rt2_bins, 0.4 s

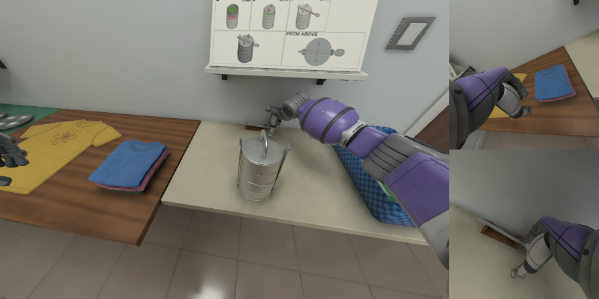R 684 -427 839, 18 8 -98, 86 -50 11, 52, tips 15 0 124, 15 91 125, 6 44 74, -10 40 66. L 468 274 1041, 14 -1 -99, -99 9 -14, 24, tips 15 -27 125, 21 -66 125, 4 -66 125, -12 -67 121. Base. Head -19 42. Camera 186 -27 1241, 70 -24 -67, -32 -95 0

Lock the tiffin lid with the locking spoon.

0 138 122 125 128 105 121 186 129 140 115 129 116 118 128 128 128 128 128 128 128 128 128 128 128 128 192 128 128 128 128 128 128 128 128 128 128 128 128 128 128 128 128 128
